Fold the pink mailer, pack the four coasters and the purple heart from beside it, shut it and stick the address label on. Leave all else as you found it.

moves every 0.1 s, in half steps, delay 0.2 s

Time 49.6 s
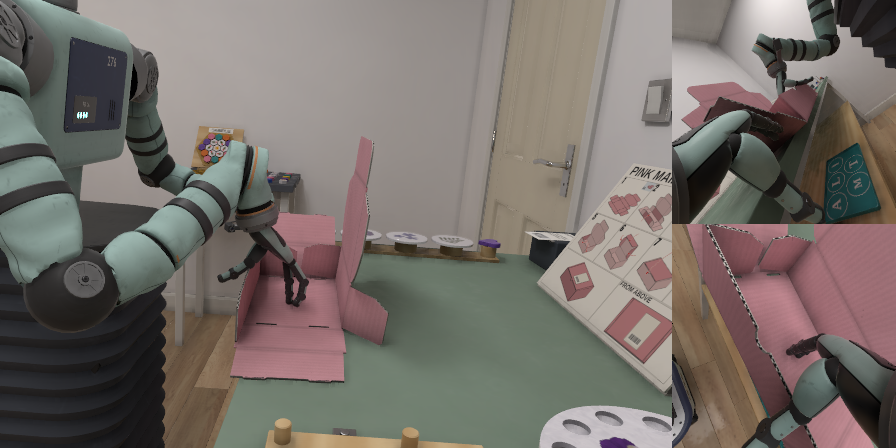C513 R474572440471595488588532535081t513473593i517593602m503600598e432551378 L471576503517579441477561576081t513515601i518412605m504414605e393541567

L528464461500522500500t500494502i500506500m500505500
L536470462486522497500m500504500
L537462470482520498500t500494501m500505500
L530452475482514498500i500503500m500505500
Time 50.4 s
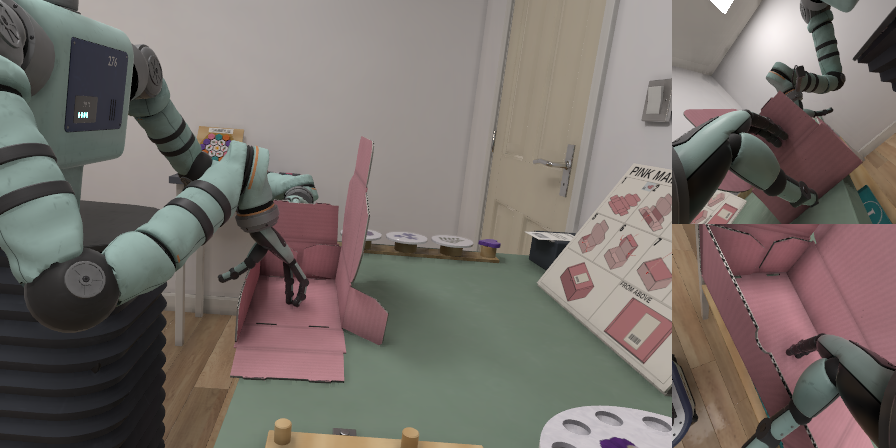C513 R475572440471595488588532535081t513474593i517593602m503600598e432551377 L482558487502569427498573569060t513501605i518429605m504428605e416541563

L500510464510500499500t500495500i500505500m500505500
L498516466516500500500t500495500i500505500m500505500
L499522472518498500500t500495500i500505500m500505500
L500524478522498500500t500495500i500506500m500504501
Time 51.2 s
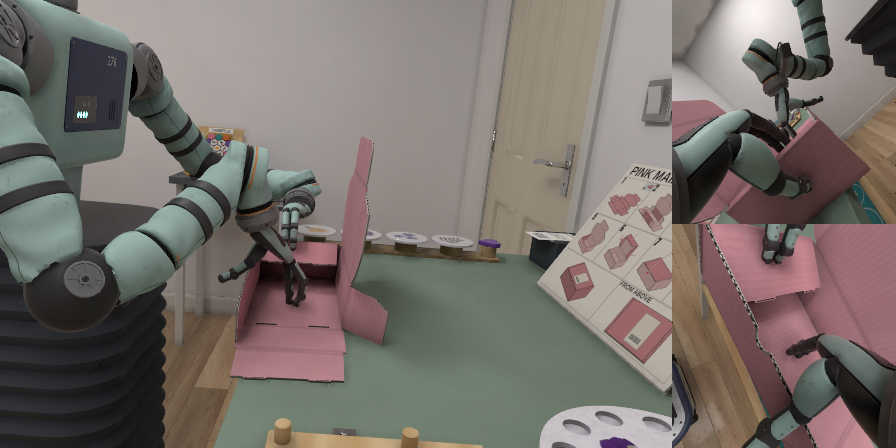C513 R474572440471595488588532535081t513474593i517593602m503600598e432551378 L482565477502586449497551586042t513491605i518437606m504435606e425537562

L500514498538500500500t500495500i500500501
L500512498532500501500t500495500i500501500
L500508500528500501500t500495500
L500504500524500499500t500495500
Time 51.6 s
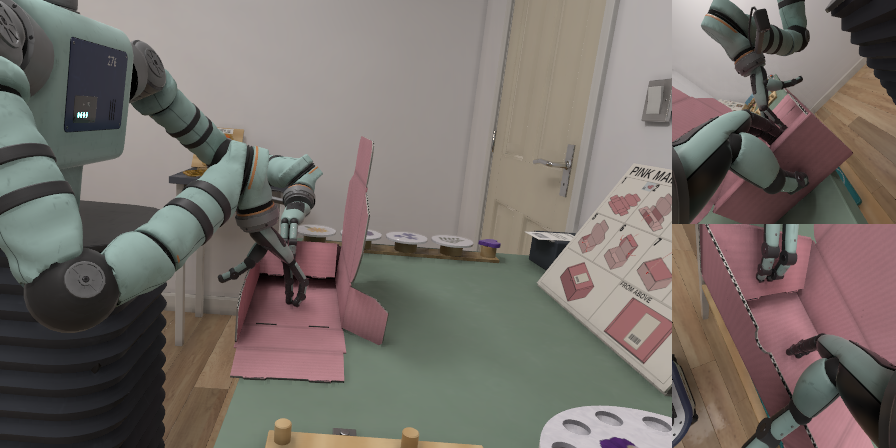C513 R474572440471595488588532535081t513474593i517593602m503600598e432551378 L482569478500598478497522597038t513484605i518434606m504434606e434530563

L500502500522500500500t499496500
L500502500522500502500t499496500
L500500500516500500500t500496500
L500500502512500501500t500496500
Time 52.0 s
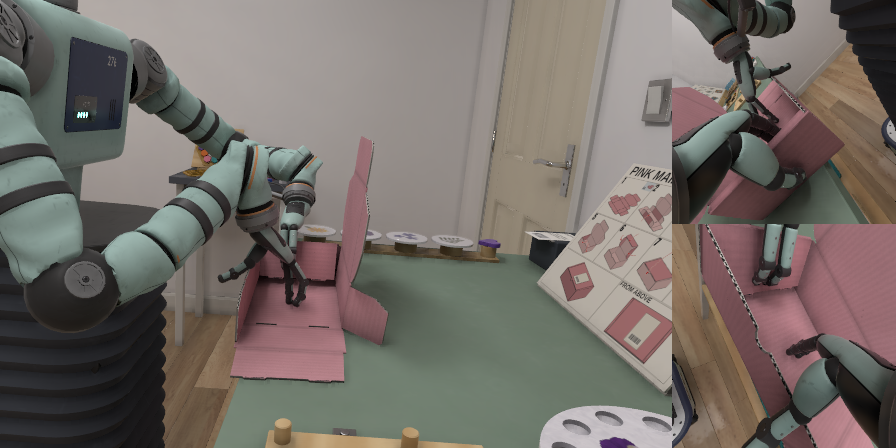C513 R474572440471595488588532535081t513474593i517593602m503600598e432551378 L482570479500600493496507600033t513480605i518435606m504434606e440525562

L500500502510500501500t500496500
L498498502508500499500t500496500
L498498504500500500500t500496500
L500498504492500501500t500496500
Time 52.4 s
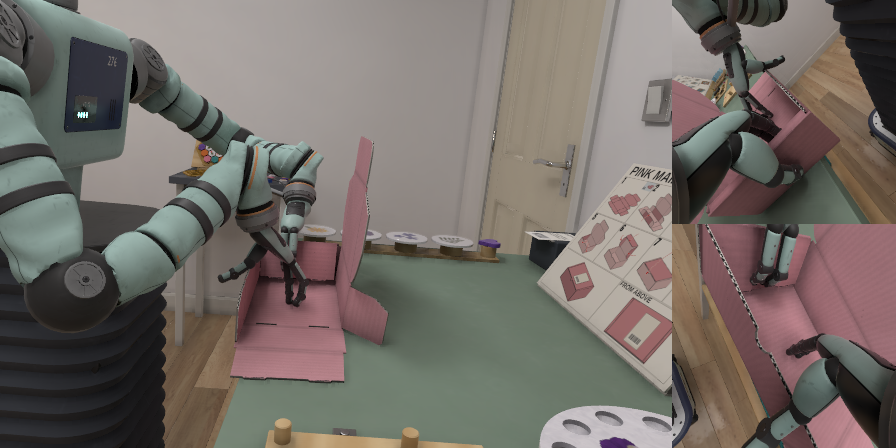C513 R474572440471595488588532535081t513474593i517593602m503600598e432551378 L482570479500600500496500600029t513476605i518434606m504434606e442524562

L501496506486500499500t500496500i500501500
L499496506484500500500t500500499
L498496504486500499500t501488495i499510498m500506498
L498498504486500499500t503476489i499519496m500511497
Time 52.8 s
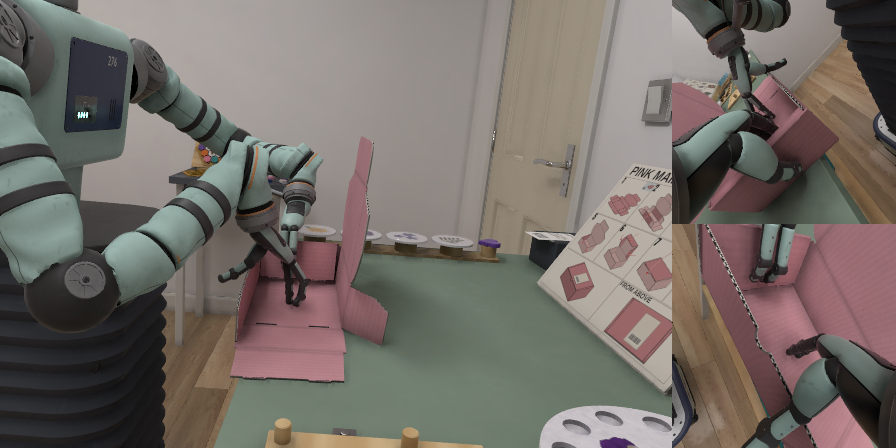C513 R474572440471595488588532535081t513474593i517593602m503600598e432551378 L482569480500600491496509600026t513472605i518434606m504433606e438525564

L500498504482500500500t504469484i499525493m500514496
L500496502478500500500t504473485i500519494
L500492498476500499500t503474485i500514495m500507498
L500492496478500498500i500514495m500505499
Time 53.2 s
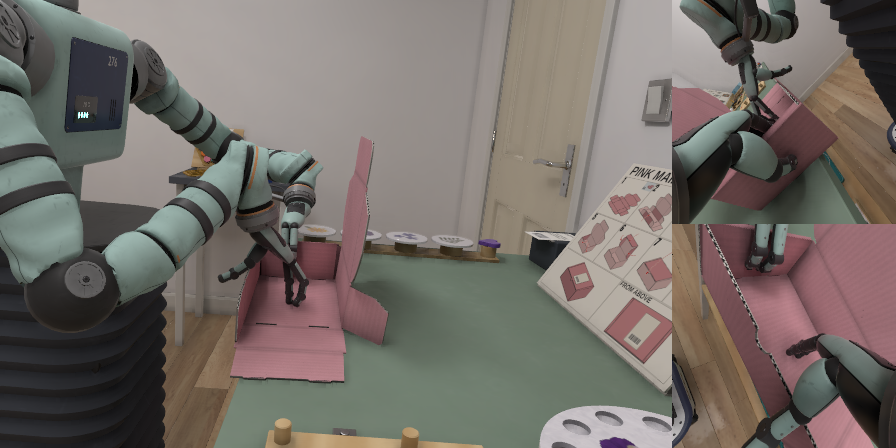C513 R474572440471595488588532535081t513474593i517593602m503600599e432551377 L482570482501597476496524597004t514462601i517446603m504445603e433528565

L500492496486500499500t503475486
Li499515494m500506498
Lt503475485
hold
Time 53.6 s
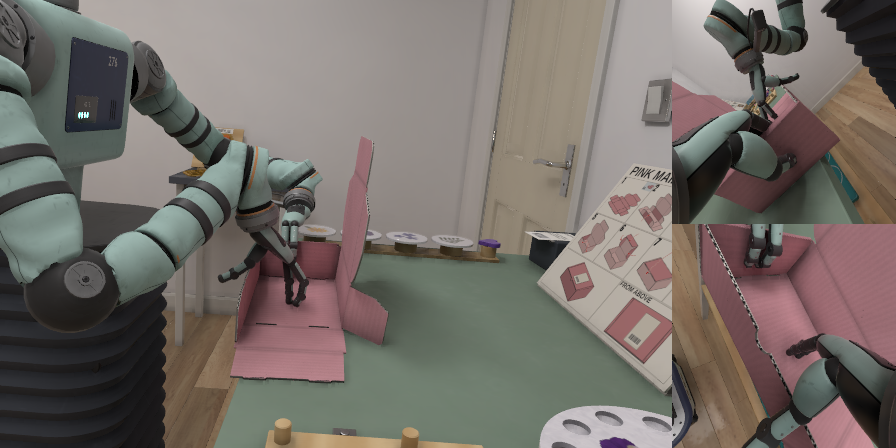C513 R474572440471595488588532535081t513474593i517593602m503600599e432551377 L482570482501595468497532595004t514462602i518446604m503445603e429531565

R492506497 Lt503478488i500514495
R488468497i501498500m501500500 Lt502484492i501509497m500504499
R486426503499494506500t500502502i501506496m501502499e550468499 Lt501488495i501507498m500502499
R504414516499476506500t500500501i501513492m500504498e586436491 Lt500491497i500505499
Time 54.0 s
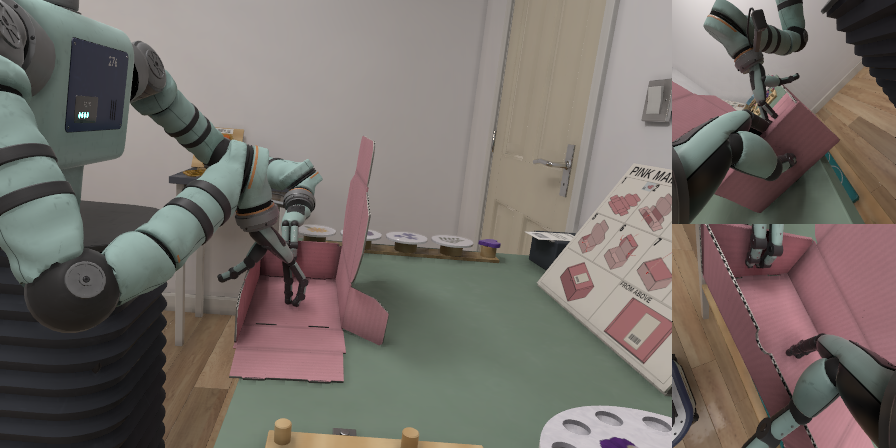C513 R474569440470594488588533535081t513475594i517589604m503599599e433550378 L482569481501595468497532595004t513462602i517445604m503445604e430531565

R525426526499456506500i500512493m500504498e592422496 L496496498t500494498i500504499m501502499
R537444530499444508500 Lt500495498i500503499m501502499
R540458532499438508500 Lt500496498i500502499
R540468532501438508500 Lm500502499
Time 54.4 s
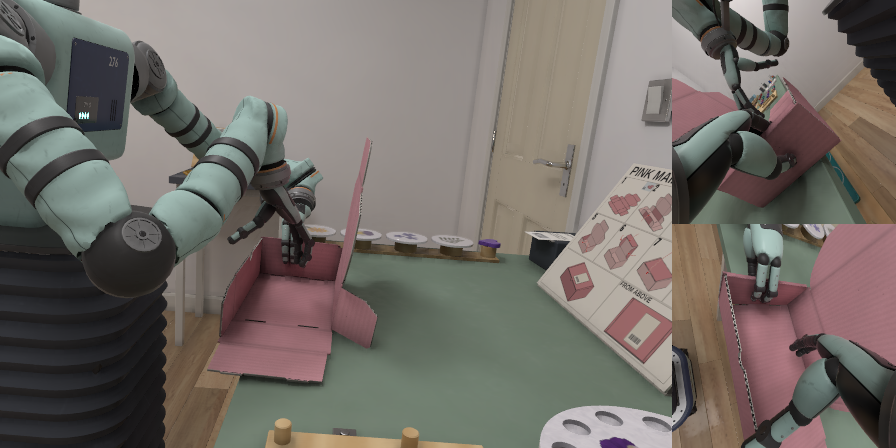C513 R478554444471593477573537557081t513475595i518602596m503603597e450537379 L482569481501595468497532595006t513462602i518445604m504443604e430531566

R540472534501438506500e526480558 Lt500496499i500503500m500503499
R541474544500438504500e531468563 Li500502500
R538480556500444504500e538448558 Lt500497499
R527504566500466502500e531452551
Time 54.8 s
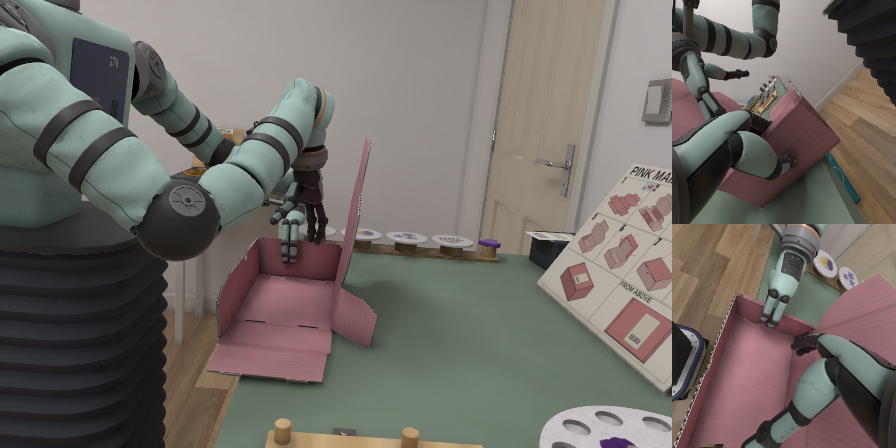C513 R489547454481591464531541586081t513475595i518603596m503604597e458529391 L482569481501595468497532595007t513463603i518444605m504443604e429531566

R513526567500486500500e519466544
R504528542e508484523
R499522512e500498502
R497518494
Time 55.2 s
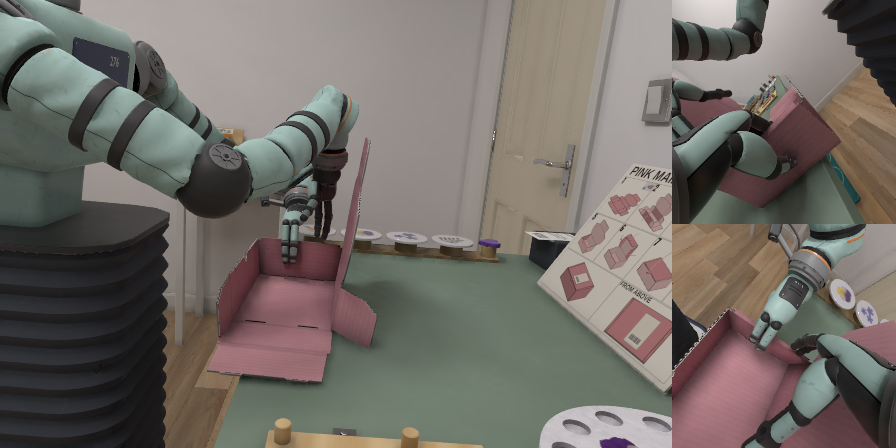C513 R493552466484591461521542588081t513475595i518603596m503604597e463521400 L482569481501595468497532595007t513463603i518444605m504443604e429531566

R497514488 Lt501497499
R497516488 Lt501496499
R499518490 Li500501500m500502499
R501520488
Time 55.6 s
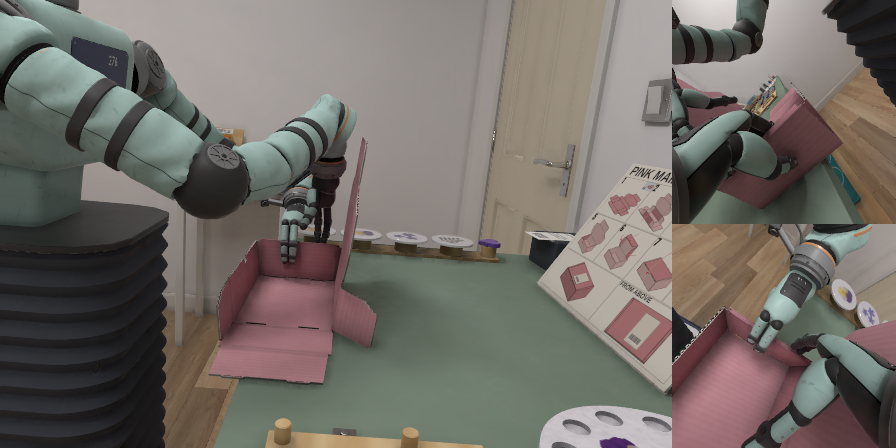C513 R493554465486592463521539590081t513475595i518603596m505605595e462523398 L482569481501595468497532595008t513464603i518445605m504444604e429531565

R499522488m498498503e501500494
R499522488m497498504e504496496
Rm497497505
hold
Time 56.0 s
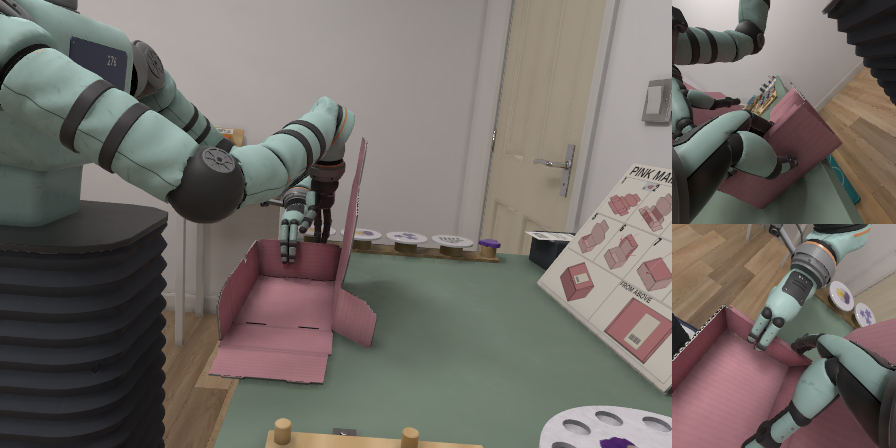C513 R493555465487593466521536591081t513475595i518604595m505606593e462523396 L482569481501595468497532595008t513464603i518444605m504443604e430531565

Rm496496506
Lt501497499
Ri500499500m495496506 Lt500499500i500501500m500501500
Rm495495506 Lt500501500i500499500m500499500
Lt500501500i500498500m500498500
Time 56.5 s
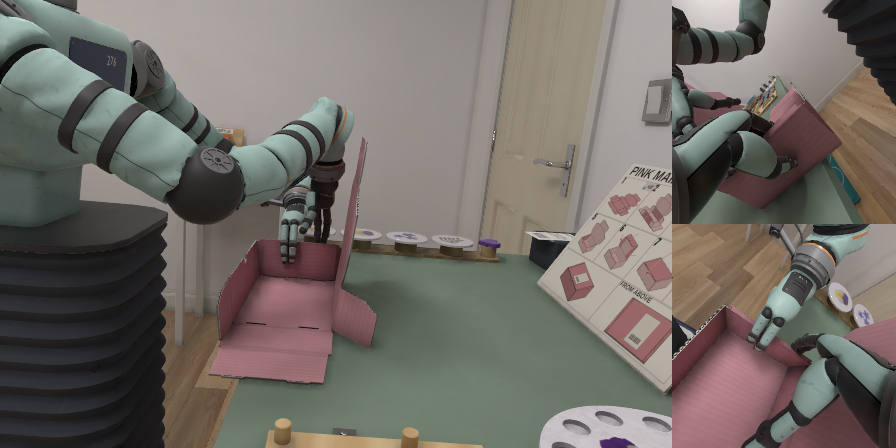C513 R493554465487593467521535591081t513475595i518603595m505605595e462523396 L482569481501595468497532595008t513464603i518444605m504443604e430531565

Rm495494506 Lt500502500i500498500m500498500
Rm494494506 Lt500502500i500498500m500498500
Rm494493506 Lt500508500i500495500m500495500
Lt500519501i500488500m500488500
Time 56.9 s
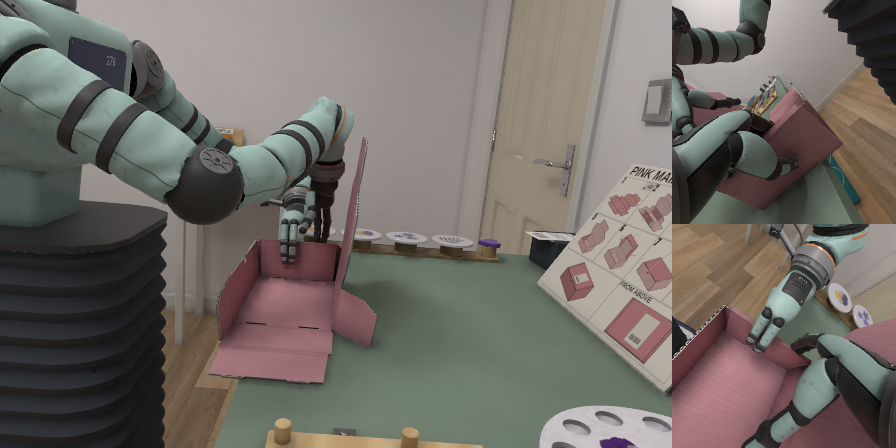C513 R493554465488594467521535591081t513475595i518603595m505606596e462523396 L482569481501595468497532595015t512467604i518440605m504439605e430531565

Lt500524501i500481499m500481500
Rm494492506 Lt500525501i499476498m500476499
L502498500t500523500i499474495m499472497
Lt501518500m499474494
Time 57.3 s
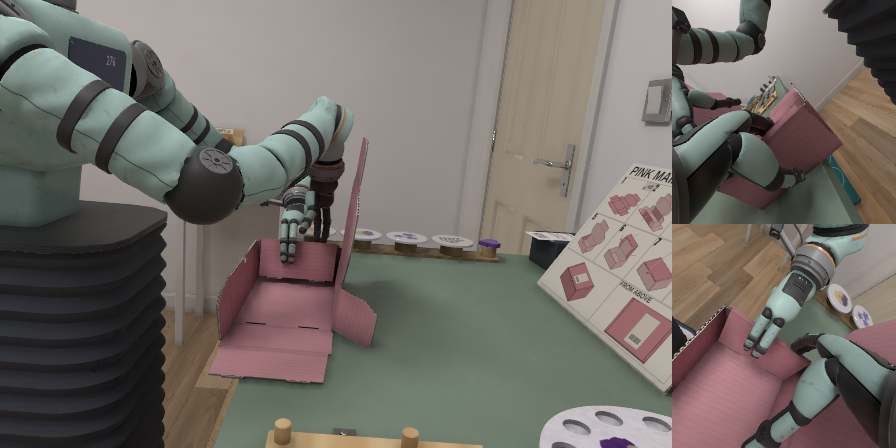C513 R493554465488594467521535591081t513475595i518603595m504605596e462523396 L481569481501595468497532595055t512488605i518421605m504420605e430531565

Lt501512499i500495499m500491498
Rm494492505 Li501504502m500504501
Lm500511504
Li500505502m500510503
